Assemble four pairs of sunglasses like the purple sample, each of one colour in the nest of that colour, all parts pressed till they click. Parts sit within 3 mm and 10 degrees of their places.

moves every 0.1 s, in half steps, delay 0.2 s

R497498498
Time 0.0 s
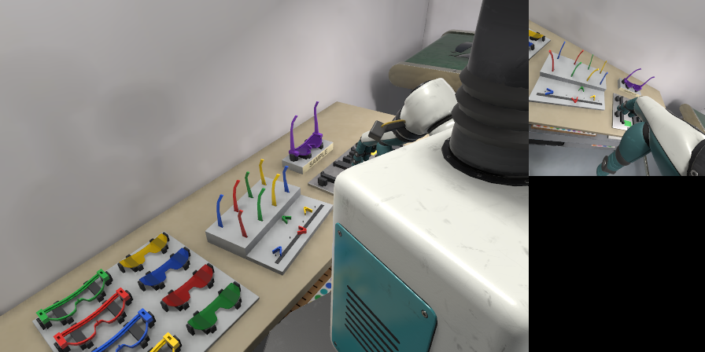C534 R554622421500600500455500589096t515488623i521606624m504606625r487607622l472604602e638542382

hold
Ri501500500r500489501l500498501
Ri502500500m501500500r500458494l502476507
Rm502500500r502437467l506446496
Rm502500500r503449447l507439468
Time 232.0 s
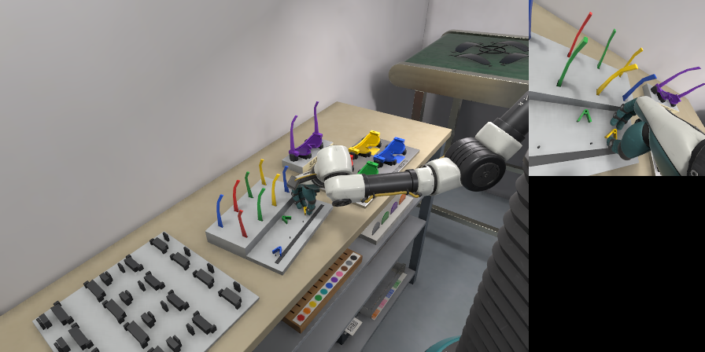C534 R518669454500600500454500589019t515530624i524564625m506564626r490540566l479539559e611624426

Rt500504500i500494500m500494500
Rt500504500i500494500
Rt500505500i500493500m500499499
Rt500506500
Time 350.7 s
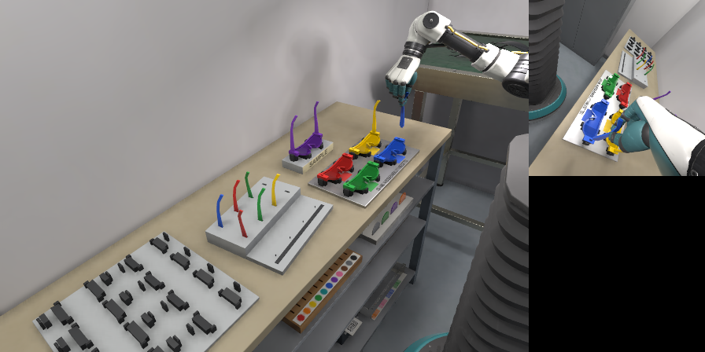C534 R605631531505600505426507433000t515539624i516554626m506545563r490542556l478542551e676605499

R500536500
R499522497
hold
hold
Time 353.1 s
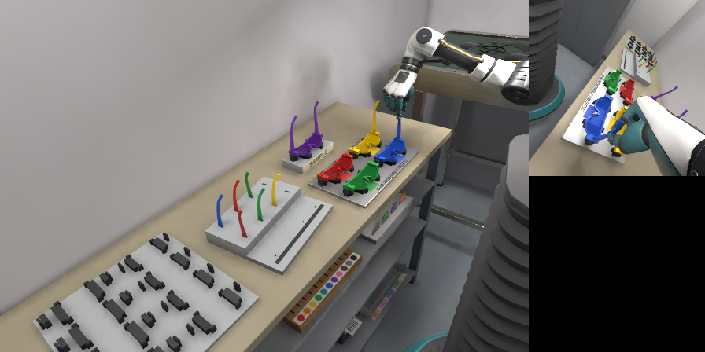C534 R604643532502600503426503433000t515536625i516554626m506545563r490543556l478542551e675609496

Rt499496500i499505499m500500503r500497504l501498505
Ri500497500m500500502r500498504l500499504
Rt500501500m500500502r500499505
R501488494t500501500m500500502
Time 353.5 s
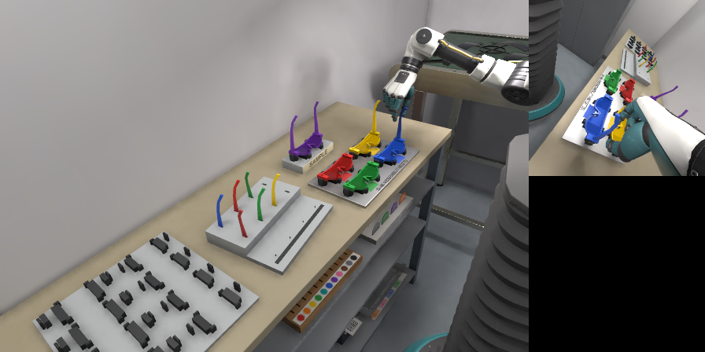C534 R604643532502600503426503433016t515526624i515570625m506544569r490540561l478540556e675609496

R502474489m500500502l501500501
R501464487m500500502l501500501
R500464484m500500502
R501472487m500500502
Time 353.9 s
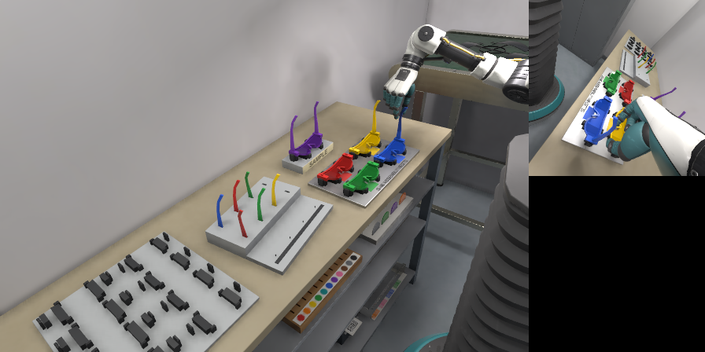C534 R604640531502600503426503433014t515527624i515567626m506544571r490540566l479539559e676608497

Rm500500502
R499494497m500500502
hold
hold
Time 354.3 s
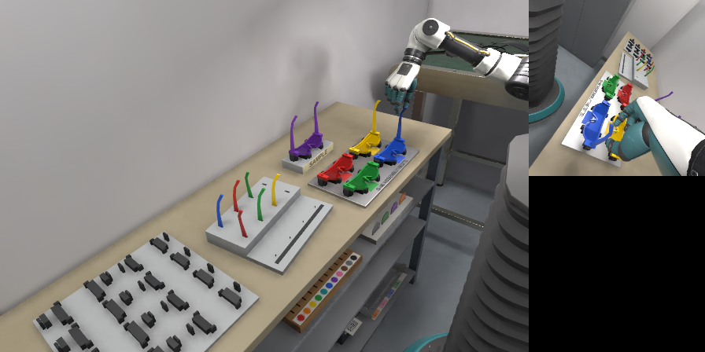C534 R604636529502600503426503433014t515527624i515567626m506543573r490540566l479539559e678607498

hold
R514498488494500506500
R527500479488500512500
R535500481488500512500
R532502489490500508500
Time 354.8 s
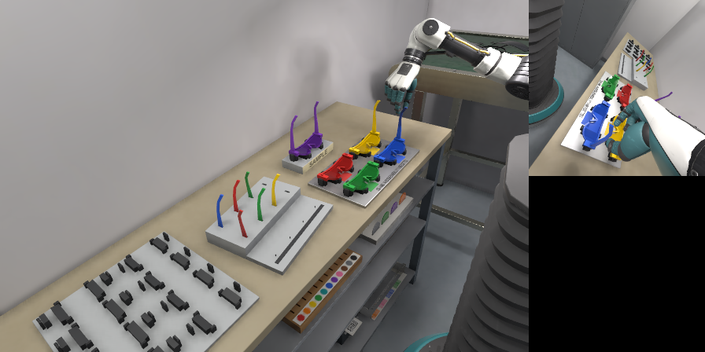C534 R605636528500600501426501433014t515527624i515567626m506543574r490540566l479539559e681606499

R523506497
R512510503499500502500
R504510505
R501508505
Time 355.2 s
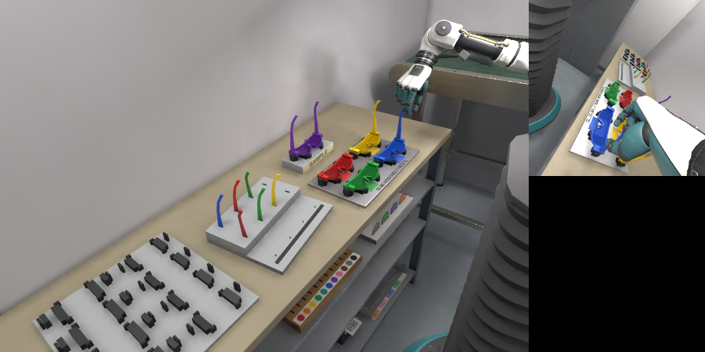C534 R611637526494600494426492433014t515527624i515567626m506543574r490540566l479539559e693598500

R499506509
R500504512
R501506510
R500512507
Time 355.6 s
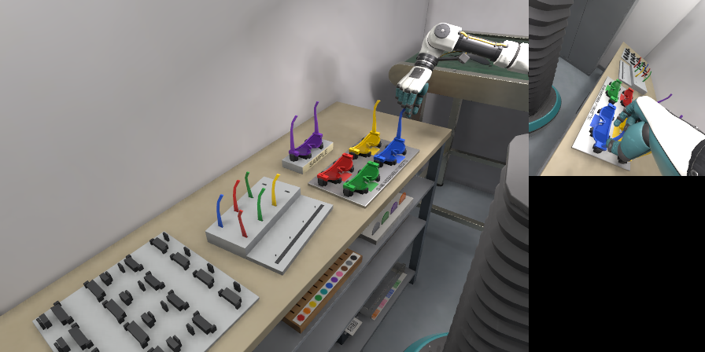C534 R612639528494600494426492433014t515527624i515567626m506543574r490540566l479539559e692599500

R501518505
R501524503
R501526503
Rm499500503
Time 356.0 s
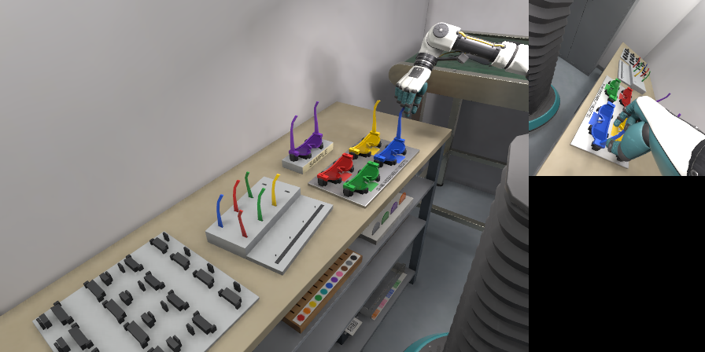C534 R612640529492600494427491433014t515527624i515567626m506544573r490540566l479539559e691600500

hold
hold
hold
Rm500500504
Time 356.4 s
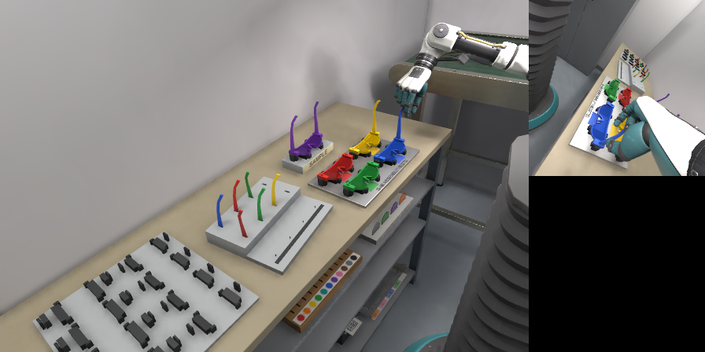C534 R611640530491599495427490433014t515527624i515567626m506544572r490540566l479539559e690600500

R503522499
R503508499m500499504
R503488499m500499504
R500464500
R498442496m501500500
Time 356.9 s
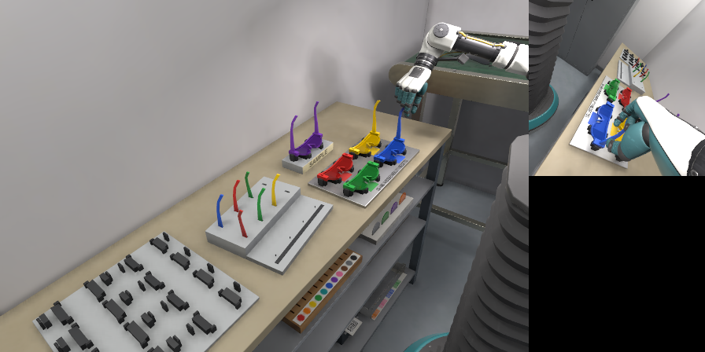C534 R612640530492599494427490433014t515527624i515567626m506544574r490540566l479539559e691600500

R494436494m500500499
R488446497501502498500
R461466507501508498500m500500499
R430486516501514498500
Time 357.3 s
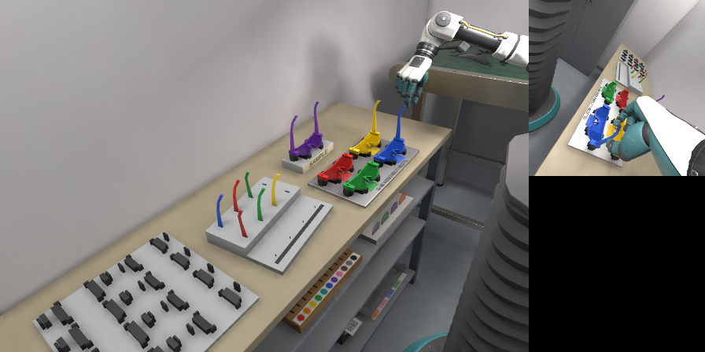C534 R611630530494600494426492433013t515527624i515567626m506543576r490540566l479539559e692595503

R402498523502518497500m500501499
R392498525505518496500
R406496517505516496500
R436496511504512498500
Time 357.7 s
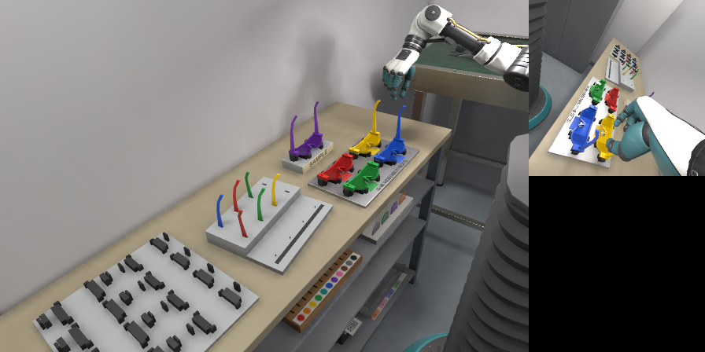C534 R599626534495600496420493440013t515527624i515567626m506543575r490540566l479539559e673603501

R469496505
R495496501503502499500
hold
R502498497
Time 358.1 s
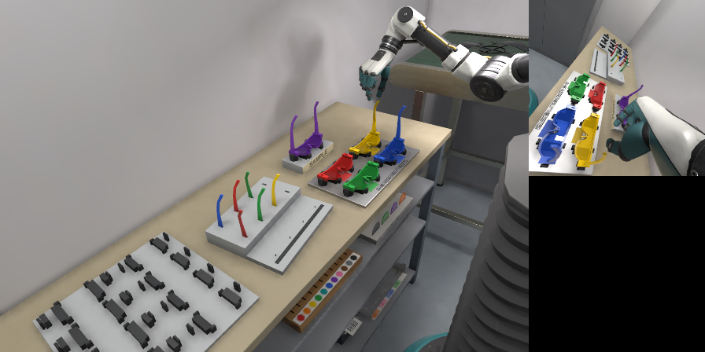C534 R583626537496600497415496447014t515527624i515567626m506544574r490540566l479539559e654604498

hold
B504506507
B511516520
B518527533
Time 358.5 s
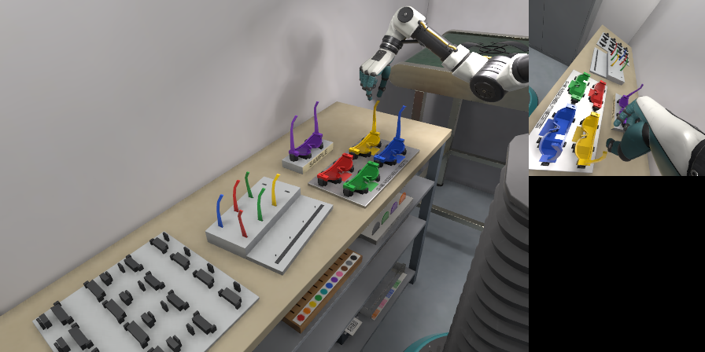C534 R584626537497600498415496447014t515527624i515567626m506544574r490540566l479539559e653605498

B523536545
B528544555
R493498496 B531549560
B532552563
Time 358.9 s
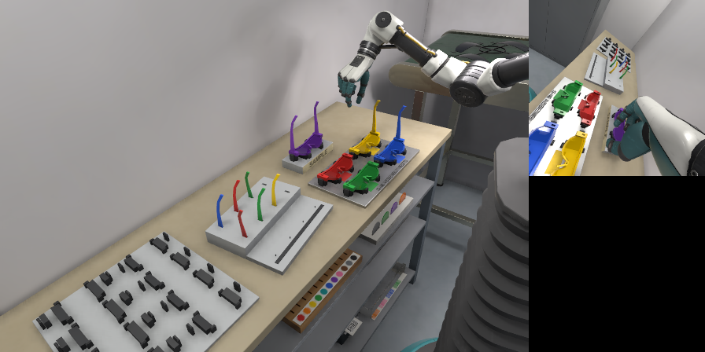C534 R559626525496600498421496439014t515527624i515567626m506544574r490540566l479539559e631605491

B532552563
B530549560
B527544555
B523535544
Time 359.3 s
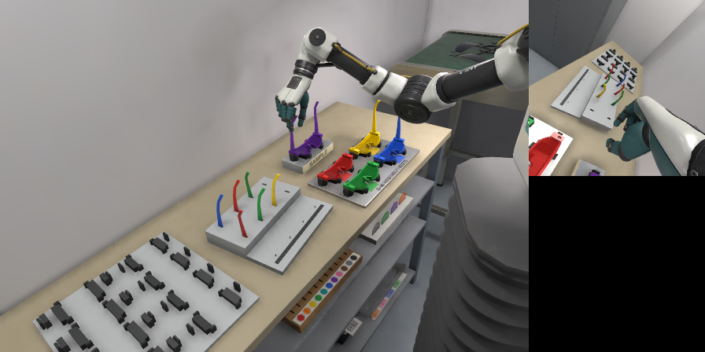C534 R511626492498600497433497425014t515527624i515567626m506544574r490540566l479539559e590605473

B517526532
B510515519
hold
hold
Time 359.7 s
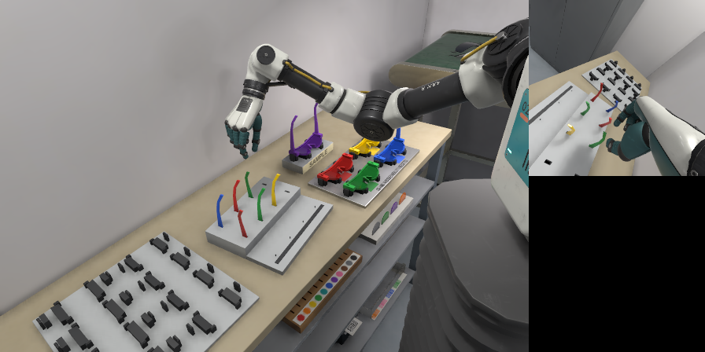C534 R482626462498600497444497417014t515527624i515567626m506544574r490540566l479539559e563605456

hold
hold
hold
hold
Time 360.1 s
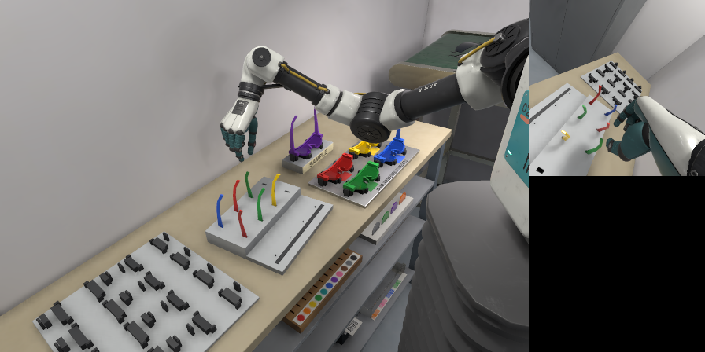C534 R482626462498600497445496416014t515527624i515567626m506544574r490540566l479539559e561605455

hold
hold
hold
hold
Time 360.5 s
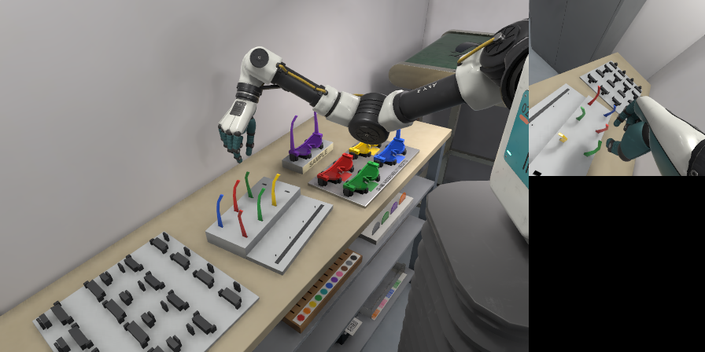C534 R480626460498600497445496416014t515527624i515567626m506544574r490540566l479539559e560605454

R505524503500502500500
R507552509500504500500
R505560512500504500500
R501556510
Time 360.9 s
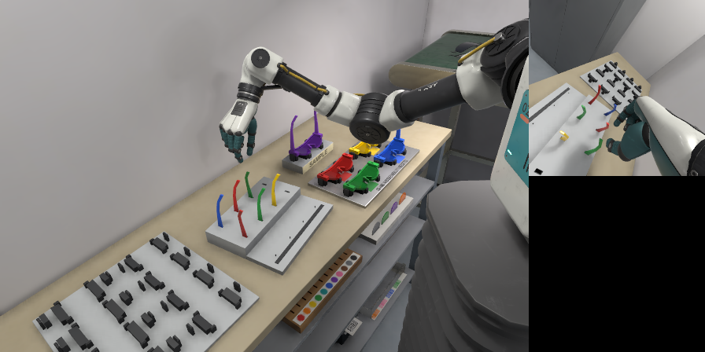C534 R481628461498600497445496417014t515527624i515567626m506544574r490540566l479539559e561605454

R498552508
R495548509
R494544510
R495538509
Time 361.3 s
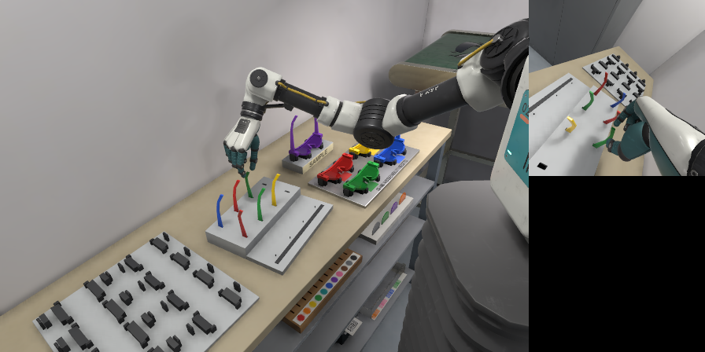C534 R481642464498600497443496418014t515527624i515567626m506544574r490540566l479539559e563608453

R500520504
R502504501
hold
R502496497
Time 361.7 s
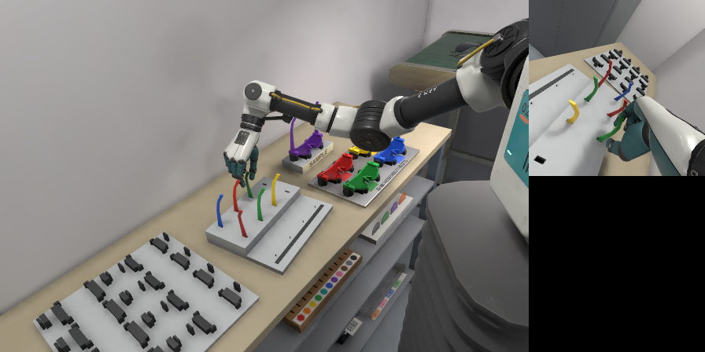C534 R479650466498600497443496418014t515527624i515567626m506544574r490540566l479539559e560608451

hold
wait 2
R500496496t500505500i500494500
R499494495
Rt500505500i501494500
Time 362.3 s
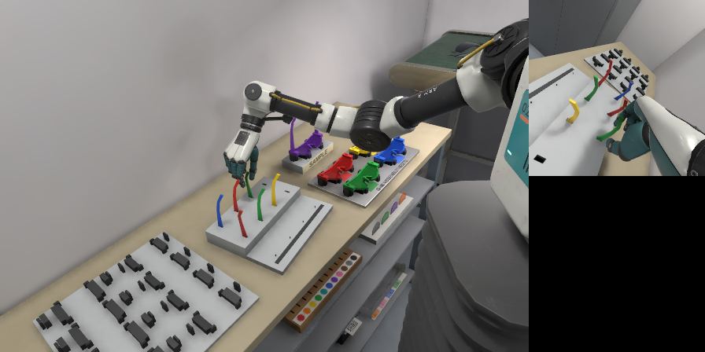C534 R479650466498600497443496418014t515527624i515567626m506544574r490540566l479539559e560608451

R502496497t500505500i501494500
Rt500504500i501494500
Rt500505500i501494500
Rt500505500i501494500
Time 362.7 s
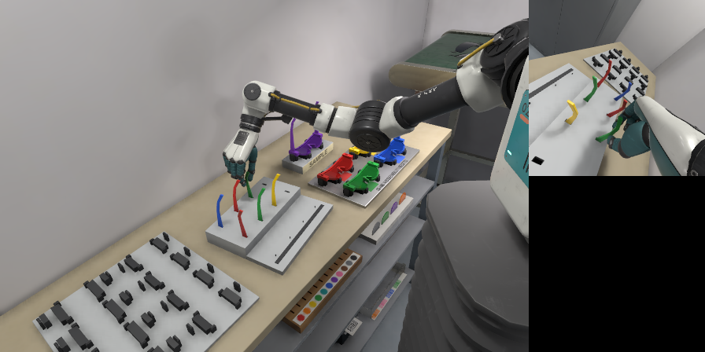C534 R479650466498600497443496418005t515532624i516560626m506544574r490540566l479539559e560608450

Rt500505500i501495500
Rt500505500i500496499
Rt500503498i500495498m500500499
Rt501508497i501491497m500500497r500500498l500500498
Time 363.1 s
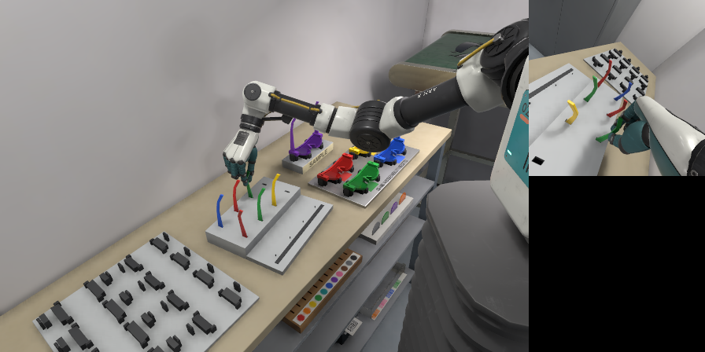C534 R479650466498600497443496418000t515537625i517554626m506544575r490540566l479539559e560608450

Rt501509496i502490496r500500497
Rm500500497l501500497
R502494497m500500497r500500497
R502478497i501491497m500500497r500500497l501501498
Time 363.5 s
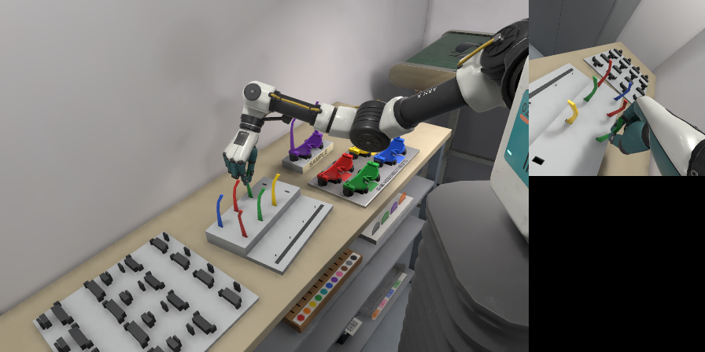C534 R479650466498600497443496418000t515538624i517552626m506544572r490540564l479539558e560608450

R502460497m500500497l500500498
R501448498m500500497r500500497l500500498
R503440499
R501418498m500500497r500501497l500501498
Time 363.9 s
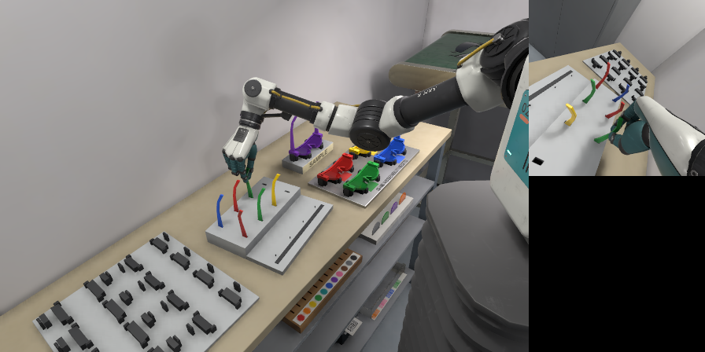C534 R479646466498600497443496418000t515538624i517553626m506544569r490540561l479540555e560607451

R503396495
R514384488501498498500m500500497r500501498l500501498
R529388478504494498500
R557420455504488498500
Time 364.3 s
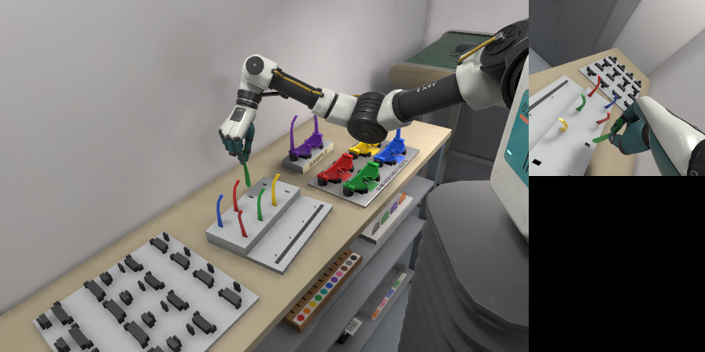C534 R479630466498600497443496418000t515538624i517553626m506544565r490541558l478540553e559603454

R584450433507484497500m500501499r500501499l500501499
R600478425509480493500
R600492425509480493500
R581500434506484494500r499501499
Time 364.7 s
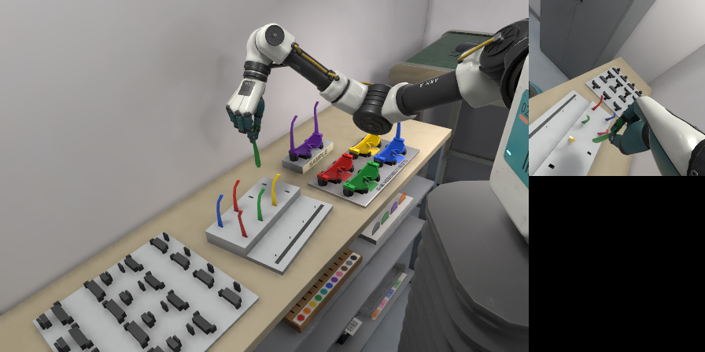C534 R490612457499600501450501414000t515538624i517552626m506544563r490541557l478541551e567602460

R556500452502488497500
R529500475499492497500
hold
hold
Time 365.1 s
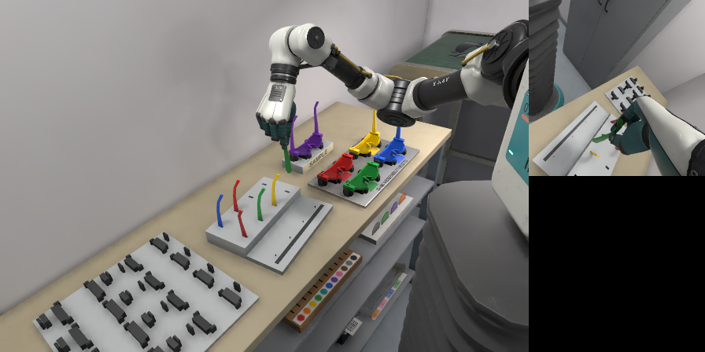C534 R508611444501600507461507408000t515538624i517552626m506545563r490542556l478542551e581602467

R499498497
B500500499
B499496492
B496490478
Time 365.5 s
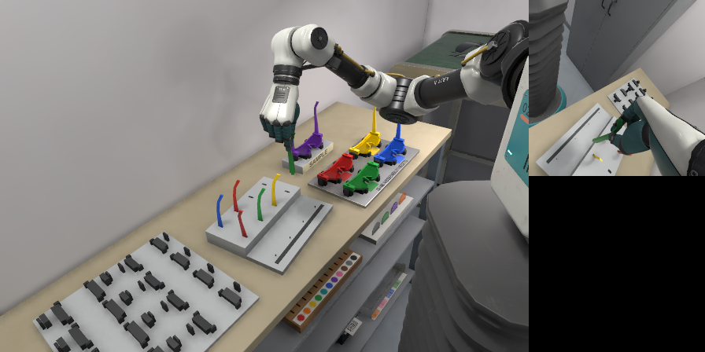C534 R509612444502600507462507408000t515538624i517552626m506545563r490542556l478542551e582602468

B492484462
B489479449
B487474439
B486472434
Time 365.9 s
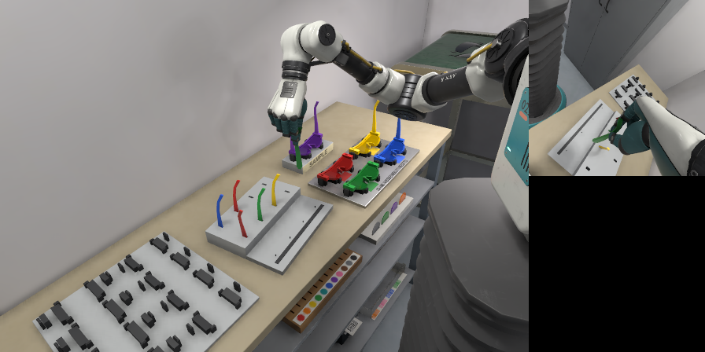C534 R516612452503600507456507410000t515538624i517552626m506545563r490542556l478542551e592601473

B486471431
B486472433
B487474439
B489479450
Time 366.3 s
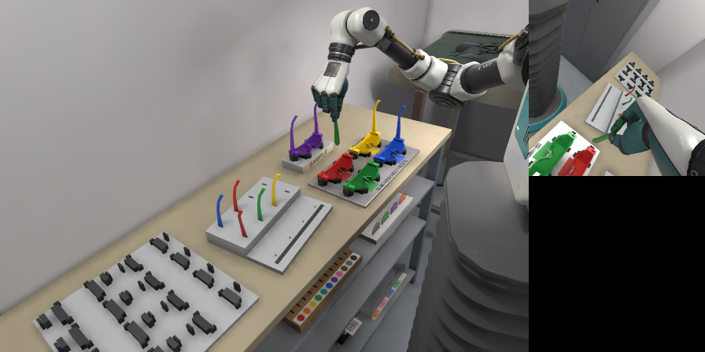C534 R545612479504600505439507421000t515538624i517552626m506545563r490542556l478542551e622601484

B492485463
B496491478
hold
hold
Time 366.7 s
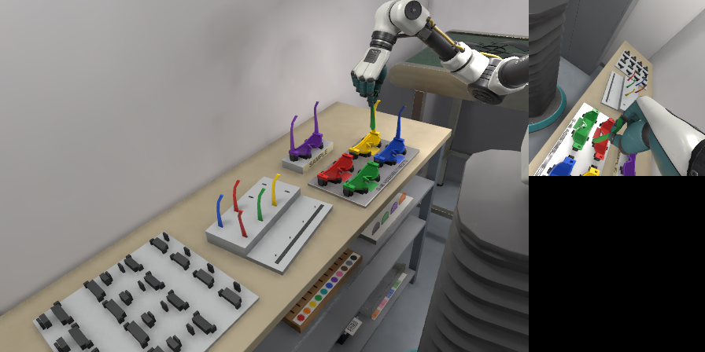C534 R572612495504600505428506431000t515538624i517552626m506545563r490542556l478542551e648602488

hold
hold
hold
hold
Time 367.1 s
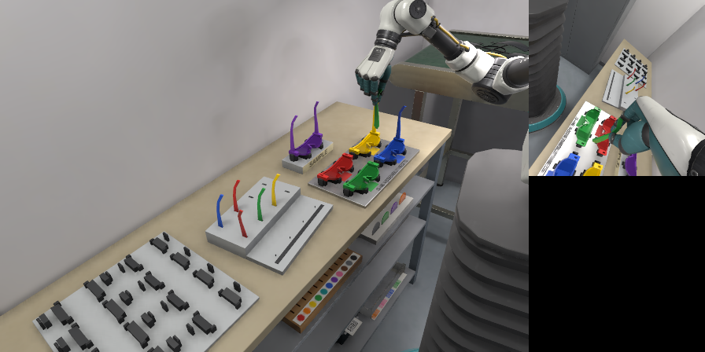C534 R573612496505600505427507432000t515538624i517552626m506545563r490542556l478542551e650602488

hold
R498496496
hold
hold
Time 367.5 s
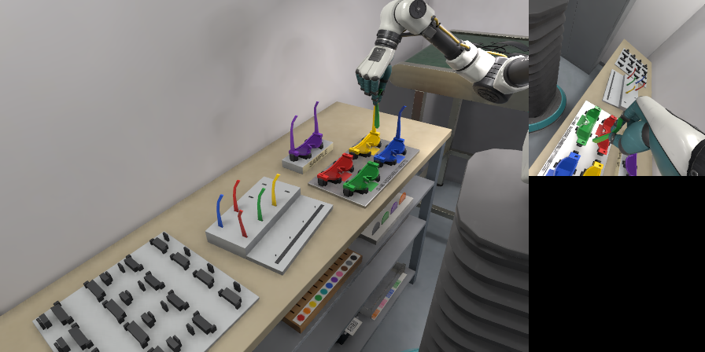C534 R573612496505600505427507432000t515538624i517552626m506545563r490542556l478542551e650602488

R501518503494498506500
R502542508488496512500
R501566505490496508500
R500582500
